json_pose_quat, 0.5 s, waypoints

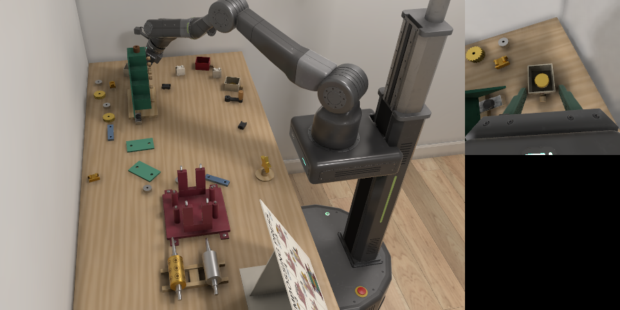R 661 -601 23, 55 -15 -82, -27 -96 0, 66. Base. Camera 627 1134 1097, -15 -73 -67, -98 19 2
{"arm": {"position": [0.661, -0.601, 0.023], "rotation": [0.041, 0.945, -0.128, 0.298], "gripper": 0.066}, "base": [0.000, 0.000, 0.000]}

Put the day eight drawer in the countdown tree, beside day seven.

{"arm": {"position": [0.663, -0.601, 0.021], "gripper": 0.046}}
